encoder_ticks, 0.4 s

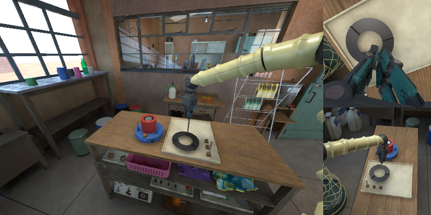R joints 145 31 26 98 -44 -66 2, 758 -278 1054, 0 0 -100, 46 -89 0, 9. Torso joints 555. Camera 141 -13 1435, 89 -12 -44, -13 -99 0
3703,2400,2349,3159,1547,1299,2074,9,555

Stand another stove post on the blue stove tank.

3642,2311,2413,3032,1595,1253,2077,0,556
